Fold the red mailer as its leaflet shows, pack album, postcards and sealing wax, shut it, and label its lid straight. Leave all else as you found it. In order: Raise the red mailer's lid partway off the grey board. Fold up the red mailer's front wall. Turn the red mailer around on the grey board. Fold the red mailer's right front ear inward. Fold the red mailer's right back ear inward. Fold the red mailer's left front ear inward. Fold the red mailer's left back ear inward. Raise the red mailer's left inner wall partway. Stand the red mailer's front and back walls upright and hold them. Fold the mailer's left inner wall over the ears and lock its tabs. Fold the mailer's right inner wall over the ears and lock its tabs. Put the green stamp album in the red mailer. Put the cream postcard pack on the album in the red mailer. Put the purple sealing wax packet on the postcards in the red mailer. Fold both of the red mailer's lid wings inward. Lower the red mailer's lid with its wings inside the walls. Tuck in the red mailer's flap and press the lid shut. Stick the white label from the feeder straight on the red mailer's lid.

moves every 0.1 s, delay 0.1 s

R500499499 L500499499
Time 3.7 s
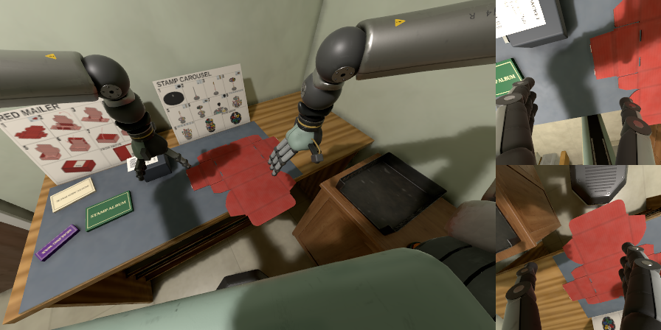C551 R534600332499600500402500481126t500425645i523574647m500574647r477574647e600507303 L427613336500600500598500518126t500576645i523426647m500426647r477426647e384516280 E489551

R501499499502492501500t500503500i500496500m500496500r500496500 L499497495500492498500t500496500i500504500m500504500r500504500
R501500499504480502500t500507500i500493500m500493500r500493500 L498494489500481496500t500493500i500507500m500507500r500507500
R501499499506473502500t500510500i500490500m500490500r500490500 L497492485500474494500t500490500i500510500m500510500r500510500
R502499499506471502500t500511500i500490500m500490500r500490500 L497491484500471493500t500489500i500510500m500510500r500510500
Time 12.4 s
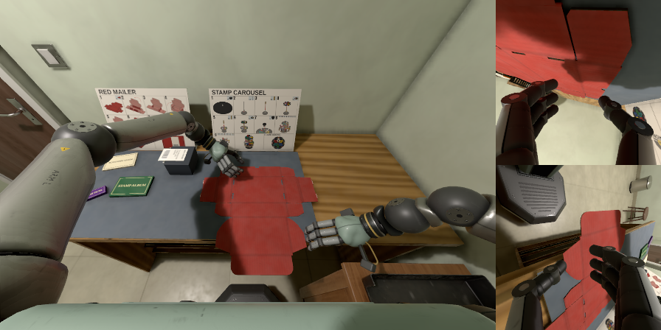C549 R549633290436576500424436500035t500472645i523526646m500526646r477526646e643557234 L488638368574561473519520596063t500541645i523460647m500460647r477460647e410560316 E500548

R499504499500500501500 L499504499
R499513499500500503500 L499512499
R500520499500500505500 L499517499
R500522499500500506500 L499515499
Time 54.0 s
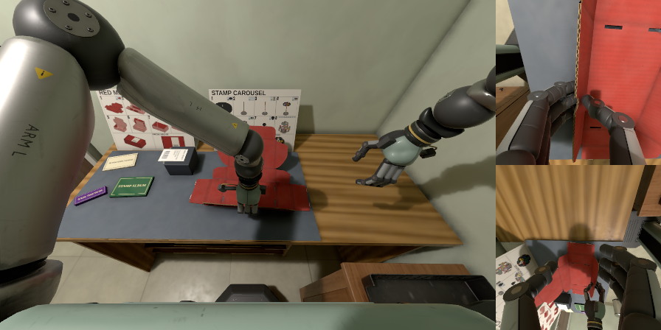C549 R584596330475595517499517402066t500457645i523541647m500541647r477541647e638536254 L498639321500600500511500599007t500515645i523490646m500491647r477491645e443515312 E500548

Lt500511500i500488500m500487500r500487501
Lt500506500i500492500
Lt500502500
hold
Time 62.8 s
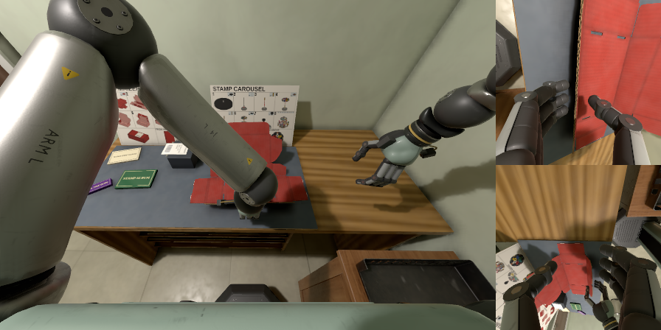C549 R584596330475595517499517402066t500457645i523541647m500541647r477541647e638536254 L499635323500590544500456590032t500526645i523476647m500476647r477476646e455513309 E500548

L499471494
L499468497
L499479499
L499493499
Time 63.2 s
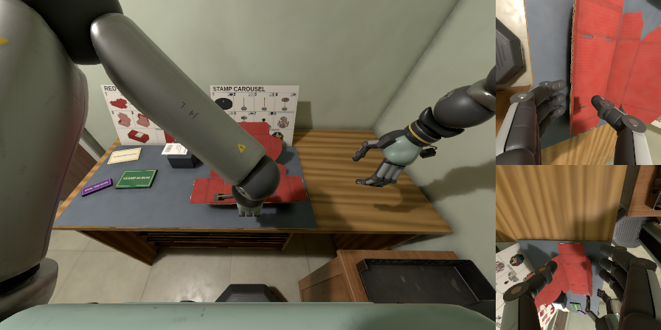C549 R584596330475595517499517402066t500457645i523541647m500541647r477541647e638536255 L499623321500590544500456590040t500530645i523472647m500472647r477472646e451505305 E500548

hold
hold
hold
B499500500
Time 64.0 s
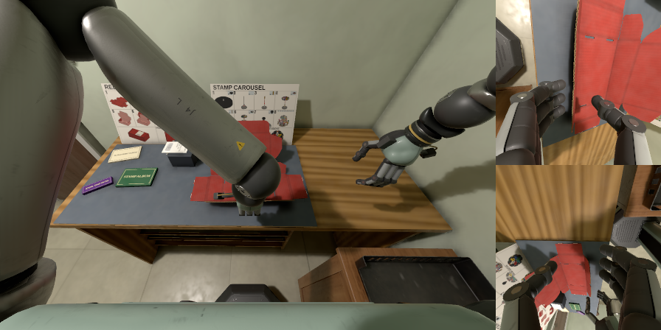C549 R584596329475595517499517401066t500457645i523541647m500541647r477541647e638536254 L499623320500590543500457590040t500530645i523472647m500472647r477472646e450504304 E500548

hold
hold
hold
hold
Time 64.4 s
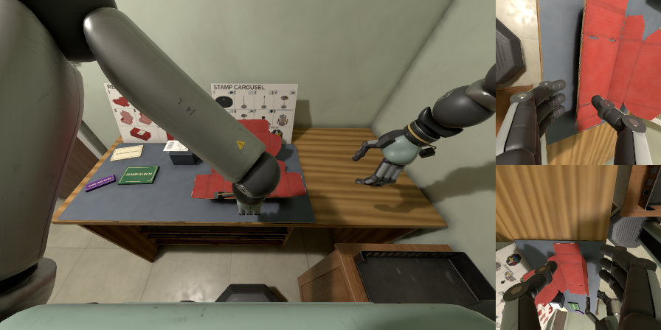C549 R584596331475595517499517401066t500457645i523541647m500541647r477541647e638536255 L499623322500590544500456590040t500530645i523472647m500472647r477472646e450504304 E500548

hold
hold
hold
hold
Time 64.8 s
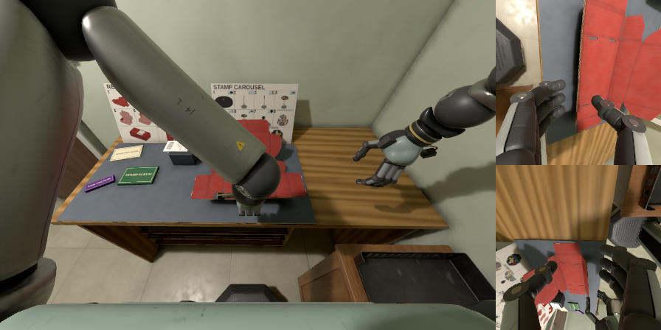C549 R584595330475595517499518402066t500457645i523541647m500541647r477541647e638536255 L499623321500590544500456590040t500530645i523472647m500472647r477472646e450504305 E500548

R497501500 L498500502499502501500i500499500
R489506498502500500500t500504500i500496500m500496500r500496500 L495499510497513504500t500504500i500496500m500496500r500496500
R481512496504500499500t500507500i500493500m500493500r500493500 L491498519495524508500t500508500i500492500m500492500r500492500
R477515496505500499500t500510500i500490500m500490500r500490500 L488498524494529510500t500511500i500490500m500490500r500490500
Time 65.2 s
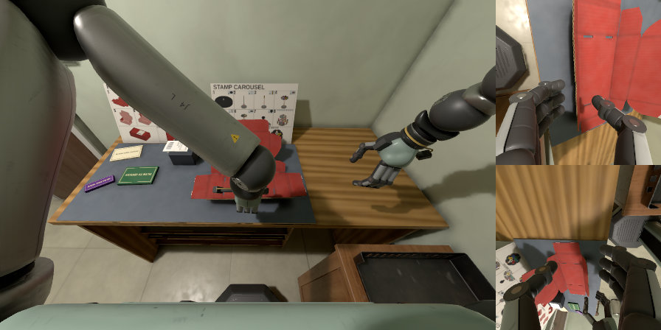C549 R581598330475595519499519402063t500458645i523539647m500539647r477539647e638536255 L497623324501591541514459590043t500531645i523470647m500470647r477470646e447504305 E500548

R476516496505499499500t500512500i500488500m500488500r500489500 L488499525493530510500i500491500m500491500r500491500e476500501
R477516496504499499500t500504499i500498500m500498500r500498499 L490499524493530510500t500506500e484499499
R478516496504500500500t500513497i500493499m500493499r500493498 L491498524494530511500
R478516496505500500500t500502500i500498500m500498500r500497500 L490498525494530511500
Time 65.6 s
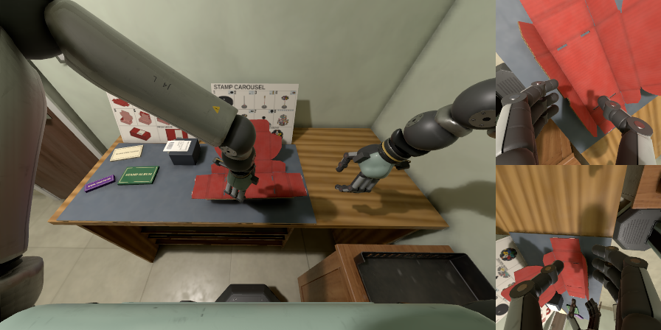C549 R571605329476594525500525403044t500468645i523530647m500530647r477530647e638537256 L493622335503595531558474577061t500540645i523461647m500461647r477461646e437503305 E500548

R478515496505499499500t500502500i500498500r500499500 L489498524493530510500
R476515496504499499500t500511497i500493499m500493499r500494499 L489498524493531510500e496510507
R476515496504500500500t500500501i500499500m500499500r500499500 L489498524494530510500e497517511
R477516496504500500500t500505500i500497500m500497500r500497500 L490500524494530510500e502518511
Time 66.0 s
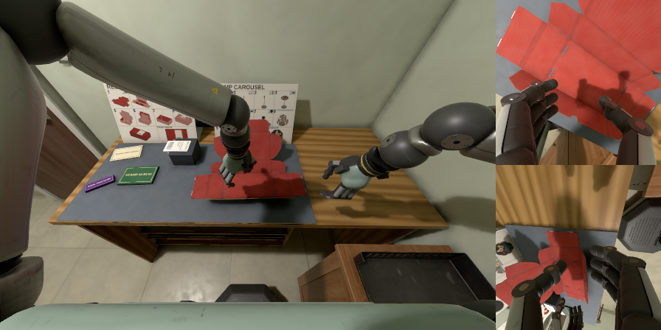C549 R561613328477592531501532405032t500475644i523525646m500525646r477526646e636538261 L489622347499598520589492544063t500541645i523460647m500460647r477460646e434505306 E500548

R478517496504499499500t500496502i500502501m500502501r500501501 L492501523494529510500e509516510
R478516496505499499500m500501500 L496507518495523508500e513517510
R478515495505500499500i500501500 L500514512497515505500e512521511
R478515496505500499500t500498500 L504522505499508503500
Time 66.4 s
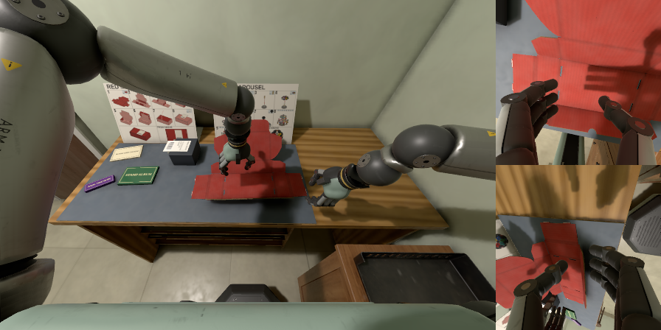C549 R552620326478590537502538407034t500474645i523526647m500525647r477526647e633537268 L487625356492599513599507508063t500541645i523460647m500460647r477460646e437512310 E500548

R478515496504499500500e485497524 L507526501
R487509497502500500500e492498514 L505517499
R495501498501500500500 L501505498
hold
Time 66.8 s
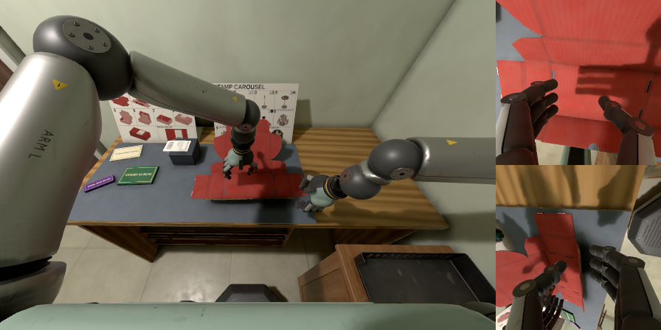C549 R545626325479589540502542409035t500472645i523526646m500526646r477526647e628536277 L489633356491599513600509504063t500541645i523460647m500460647r477460646e442520313 E500548

hold
R499509502 L499511500e498514505
R498518507 L499523500e497525509
R497519509 L499527500e500524508
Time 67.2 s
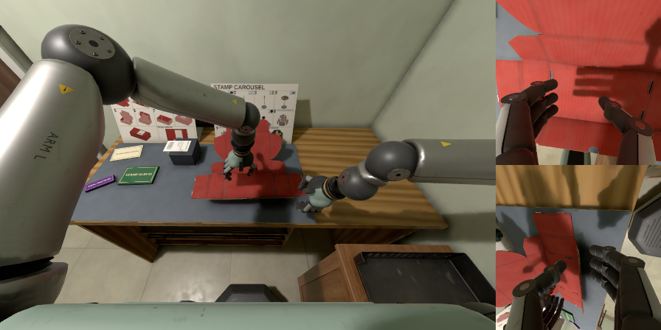C549 R545628326478589541502542409036t500472645i523526646m500526646r477526647e628537279 L489637357491599513600509504063t500541645i523460647m500460647r477460646e441522315 E500548

R497516509 L499524500e503519506
R497515508 L499517498
R497514508 L500511498
R496514508 L499508498
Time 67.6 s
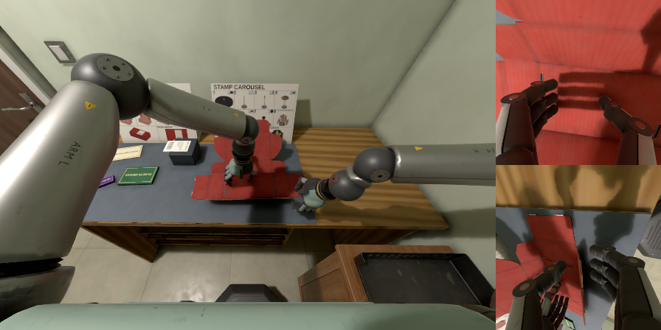C549 R544635330478589540502542409036t500472645i523526646m500526646r477526647e626540282 L489646356491599513600509504063t500541645i523460647m500460647r477460646e442531317 E500548

R496513511 L498510499
R497506519497500500500 L498510499t500502501
R498498526493500500500 Lt500504501
R496495528489500499500
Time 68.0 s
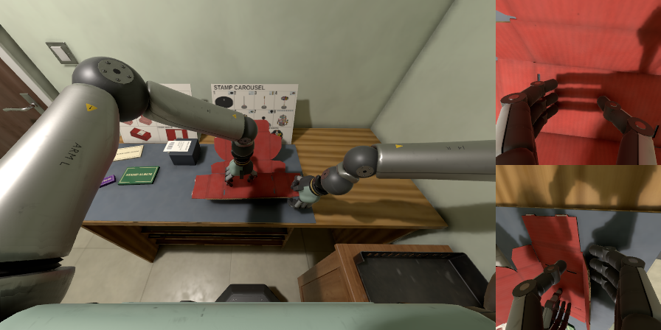C549 R543640338478590538502539408036t500472645i523526646m500526646r477526647e623543288 L490647358493599514600506504061t500539644i523460647m500460647r477460646e441532319 E500548

R491494527486500499500e473486525 Lt500505502
R485495524484501499500 Lt500506502
R480497521482501499500
R476500515481500500500 Lt500507502
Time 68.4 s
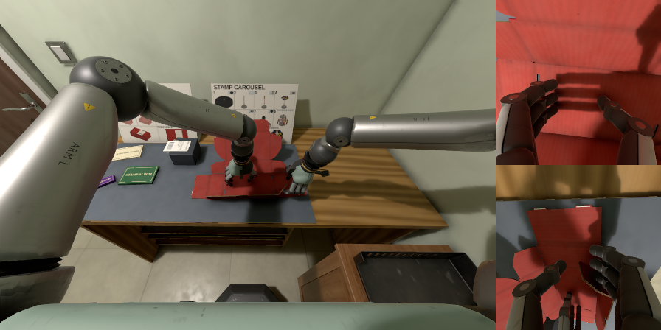C549 R539639348479596520503521402036t500472645i523526646m500526646r477527647e612538298 L490647358494599514600506504061t500539644i523460647m500460647r477460646e440532319 E500548

R474501510481500500500r500498499 Lt500507502
R473503504481500499500r500497499 Lt500508502
R473506497481500499500
R475509490485501499500 Lt500508502
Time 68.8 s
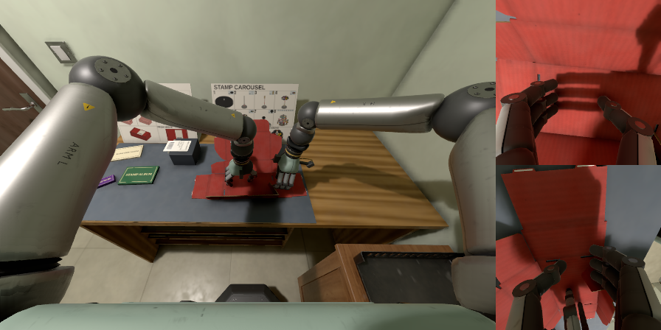C549 R529639352480598491503492400036t500472645i523526646m500526646r477526646e593538310 L490646357494599514600505504061t500539644i523460647m500460647r477460646e440532318 E500548

R481510486491501500500 Lt500509502
R491506490496500500500
R499499497
R506481506502500500500r500501501
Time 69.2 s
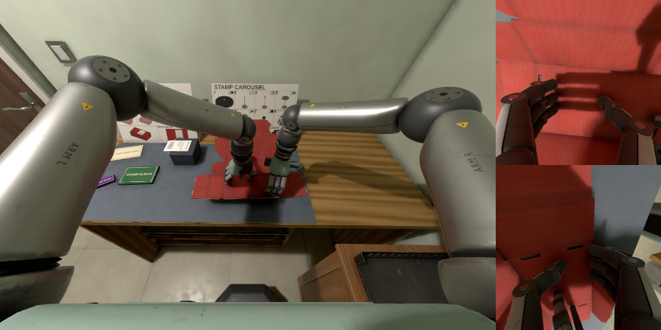C549 R521643347480595476502476403036t500472645i523526646m500526646r477524646e584542315 L490646357494599514600505503062t500541645i523460647m500460647r477460646e440531318 E500548

R510463510505500500500r500502501 Lt500509502
R505457505502500500500e506472492
R499461498498501501500
R502475501496507505500 Lt500510501
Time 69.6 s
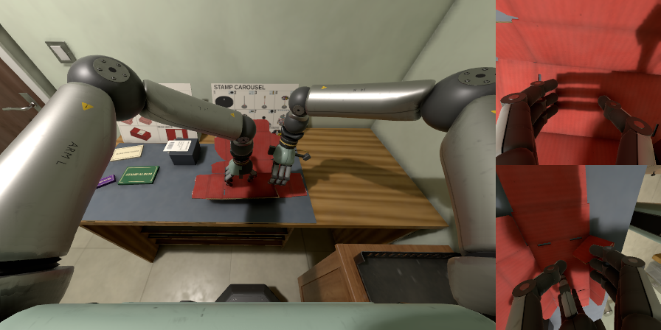C549 R523627349480596479502479402036t500472645i523526646m500526646r477525647e586534313 L490646358494599514600505504062t500540645i523460647m500460647r477460646e440531318 E500548

R512491509494514510500
R524502517494520514500
R530507522495523516500
R532509524496524517500
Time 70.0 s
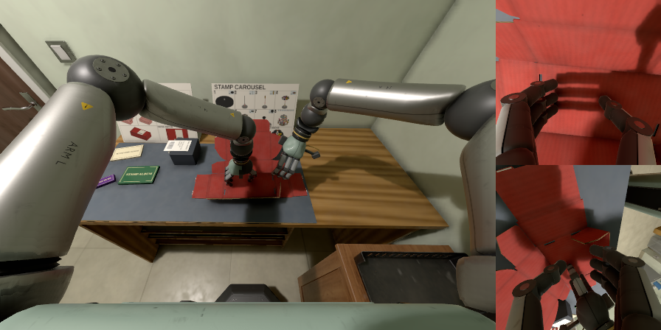C549 R529624354460589479484470406036t500472645i523526646m500526646r477526647e597536309 L490646358495599514600505503063t500541645i523460647m500460647r477460646e440531318 E500548

R531510524496524517500
R531510524496524516500
R528509522496522515500
R518505514498515509500 Lt500510500
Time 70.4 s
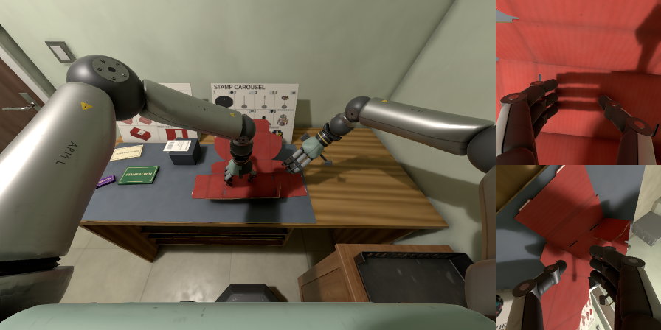C549 R542627365434575493461458418036t500472645i523526646m500526646r477526647e612549300 L489646358494599514600505503063t500541645i523460647m500460647r477460646e440531318 E500548

R505501504500505503500
hold
hold
hold
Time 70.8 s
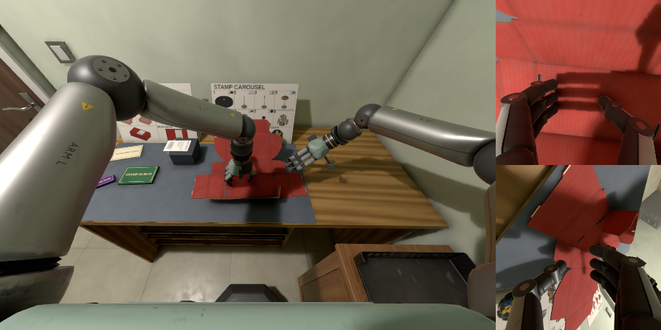C549 R545628367429571498457454422036t500472645i523526646m500526646r477526647e616554296 L489646358494599514600505504063t500541644i523460647m500460647r477460646e440531318 E500548

hold
R500501501
hold
R499500501
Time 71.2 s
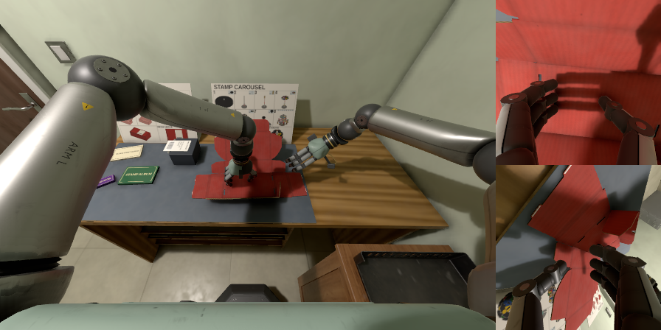C549 R545628368429571498457455422036t500472645i523526646m500526646r477526647e616554296 L489646358494599514600506504063t500541644i523460647m500460647r477460646e440531318 E500548

hold
hold
Lt500509502
R499505504
R499514511
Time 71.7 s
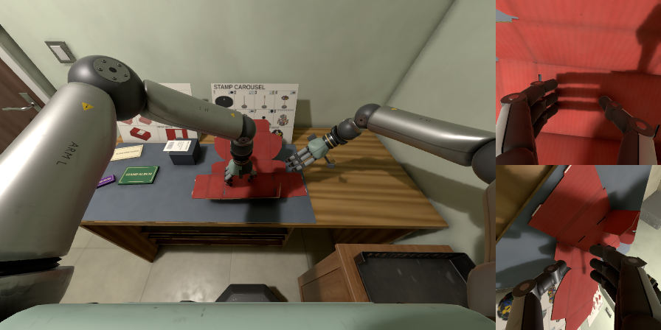C549 R545628368429571498457455422036t500472645i523526646m500526646r477526647e616554296 L489646358494599514600506504063t500541644i523460647m500460647r477460646e440531318 E500548

R499521516
R499522517
R497520516
R492516513
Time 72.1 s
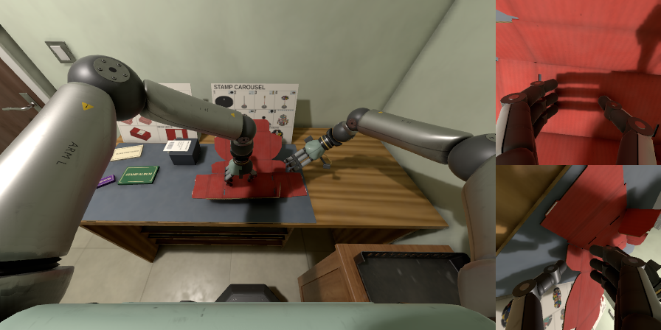C549 R545636374429571498457454422036t500472645i523526646m500526646r477526647e609557302 L490646357494599514600505504063t500541645i523460647m500460647r477460646e440531318 E500548

R485510508 Lt500509501
R477504502
R477499496501500499500
R483495490503498498500
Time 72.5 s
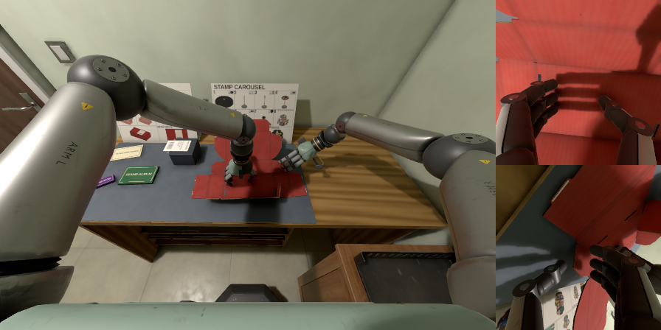C549 R539641377429571498457454422036t500472645i523526646m500526646r477526647e603561306 L490646357494599514600505503063t500541645i523460647m500460647r477460646e440531318 E500548

R490493484505495496500
R495491478507491493500e511485494
R494492476509488491500e508480495
R489494478511485489500
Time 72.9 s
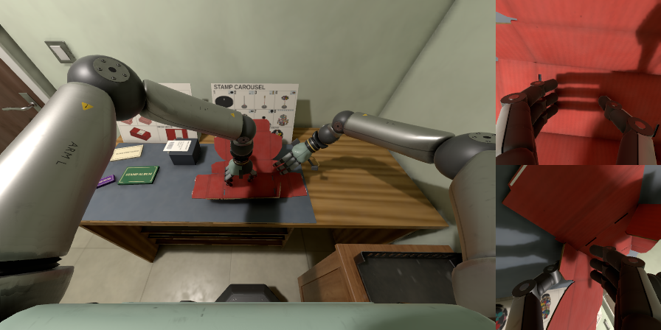C549 R534638371434575498460463416036t500471645i523526646m500526646r477526647e607557303 L489646357494599514600505504063t500541645i523460647m500460647r477460646e440531318 E500548

R483497483512483488500
R480500489513481488500t500502500
R478503496512479490500
R477504501511478491500
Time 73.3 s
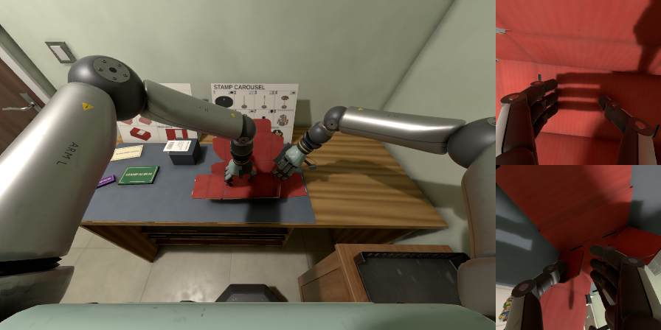C549 R528637363449586499478486403037t500471645i523526646m500526646r477526647e606549305 L489646358494599514600505504063t500541645i523460647m500460647r477460646e440531318 E500548

R478507505511478493500 Lt500508501
R481511509511478496500t500501500
R487511508508483498500
R494505505504491499500
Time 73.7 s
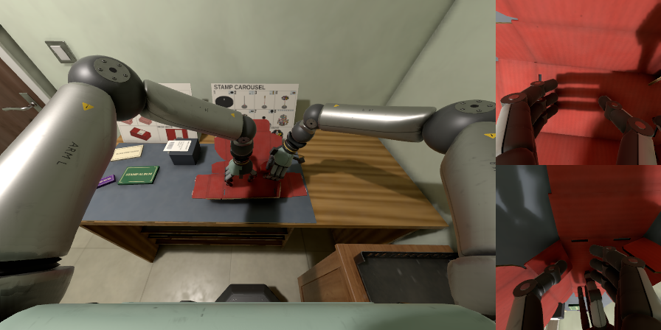C549 R519641365459591499511504401034t500473645i523526646m500526646r477526647e594546311 L490646358494599514600505504063t500541645i523460647m500460647r477460646e440531318 E500548

R501492500500501500500
R504477496497507500500t500498500
R504467496497508500500t500497500
R502466497498505500500
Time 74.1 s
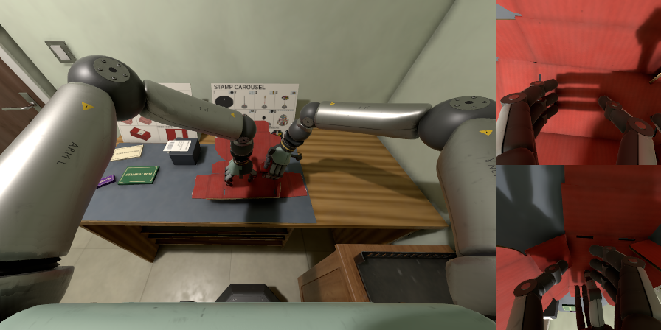C549 R519637365459591499514505401034t500474645i523526646m500526646r477526647e594544311 L490646357494599514600505504063t500541645i523460647m500460647r477460646e440531318 E500548

R499467501500499500500e499480497
R496468505502493500500
R495475505503492500500
R497488502
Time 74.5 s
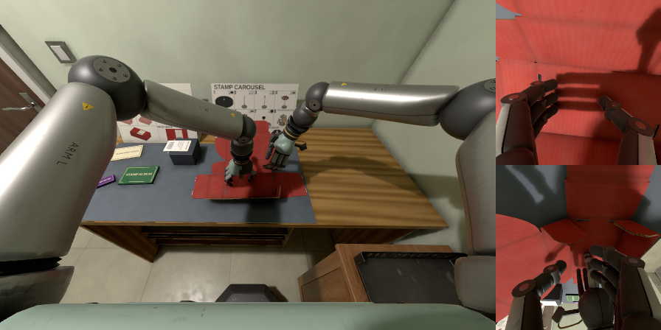C549 R518622366459591499514506401036t500472645i523526646m500526646r477526647e594535309 L490646358494599514600505504063t500541645i523460647m500460647r477460646e440531318 E500548

Lt500507501
R500501500500499500500
R500501500
hold
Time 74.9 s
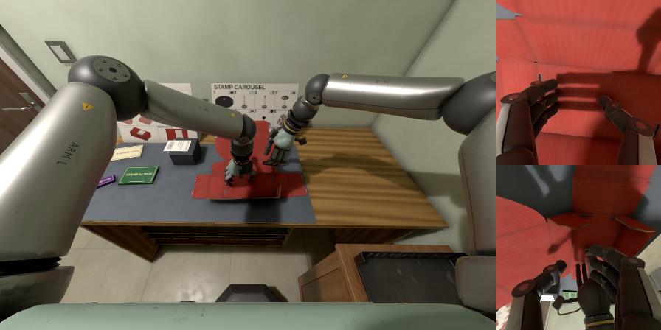C549 R518619366460591499518507402036t500472645i523526646m500526646r477526647e594534309 L490646357494599514600505504063t500541644i523460647m500460647r477460646e440531318 E500548

Ri500501500m500501500r500501500 Lt500505501i500501500m500501500r500501500
R499500499502493497500t500496500i500505500m500505500r500505500 L499494498t500498501i500504500m500504500r500504500
R497500497505482493500t500492500i500508500m500508500r500508500 L499472498t500493501i500508500m500508500r500508500
R495499495506477491500t500489500i500511500m500511500r500511500 L499454498t500488500i500510500m500510500r500510500
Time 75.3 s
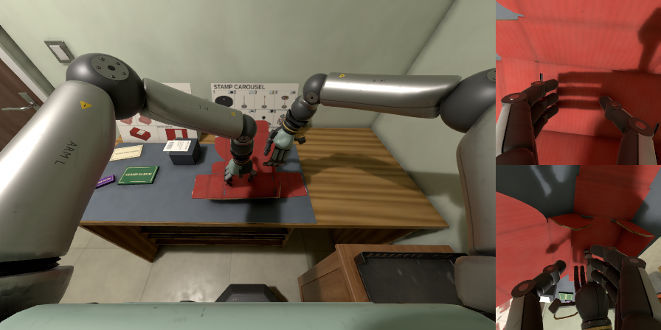C549 R517620365463593498527508404040t500470645i523528647m500528646r477528647e592533309 L489644357493599513600507504062t500542645i523462647m500462647r477462646e440530317 E500548

R494498493506476491500t500489500i500510500m500510500r500511500 L497448496t500488500i500511500m500511500r500511500
R494498493507475491500 L491461491501493497500t500495499i500505500m500505500r500505500
R495499493507475491500i500504500m500504500r500504500 L484479486502483492500t500495500i500504500m500504500r500504500
R494500495506475490500 L478493482502477490500t500494499i500503500m500503500
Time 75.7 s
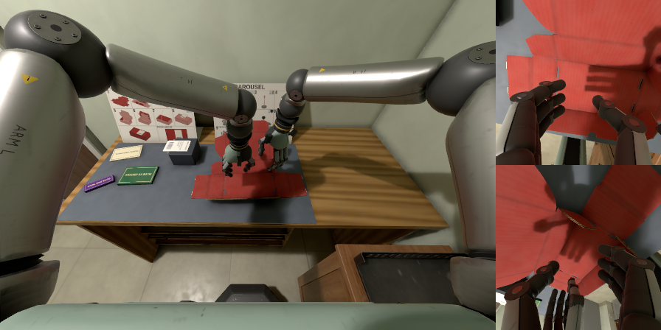C549 R516620363477597496562512422061t500460645i523539647m500538647r477539647e581526311 L487626354494599514599504512041t500531645i523472647m500472647r477472647e435519313 E500548

R494501496506476490500 L476498479502474488500t500499500i500501500m500501500r500501500
R494501494507476491500e473485500 L475500477503473487500t500499500e450506490
R495500493507475491500 L475501477503472487500i500501500m500501500r500501500
R496500493507475491500 L476501476503472488500t500499500i500501500m500501500
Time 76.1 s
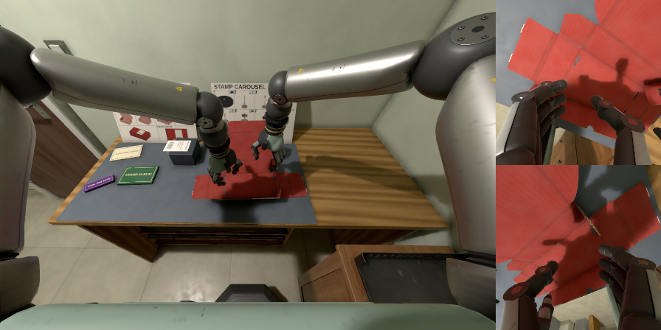C549 R514621361492600500587507451063t500459645i523540647m500539646r477540647e571519311 L477625345506598518586486549037t500528645i523473647m500474647r477473647e414520309 E500548

R496503494507475491500e481497501 L477501476502473488500
R495504494507475491500e483500502 L477501477502473487500
R495505494506476491500 L477502478503473487500
R495508495505483493500 L477502477503473488500
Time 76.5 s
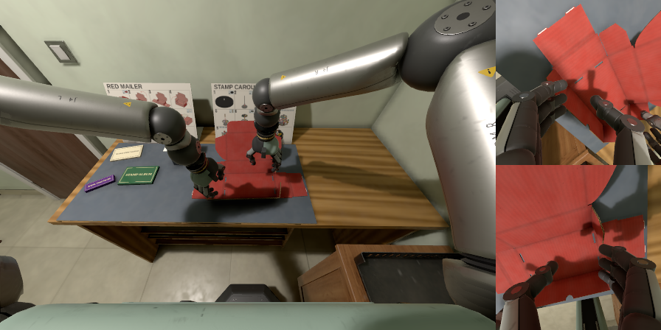C549 R513622360503600509599498484063t500459645i523540647m500539646r477540647e563515311 L468625337515596525559471575035t500528645i523474647m500474647r477474646e393524302 E500548

R494512496503491496500 L477502476503473488500m500499500
R494518497e492517508 L477501476503473488500e467513473
R493524498500499500500e495526511 L478501477502473488500e470512472
R495519499e496521508 L486501484501481491500e480510480
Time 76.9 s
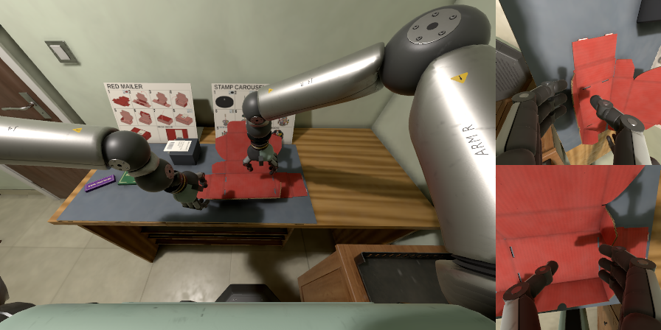C549 R509629358508599514600491501063t500459645i523540647m500539646r477540647e558517312 L457626326520590538511459590036t500528645i523474647m500474647r477474646e377531291 E500548

L495500493501492497500
hold
hold
hold
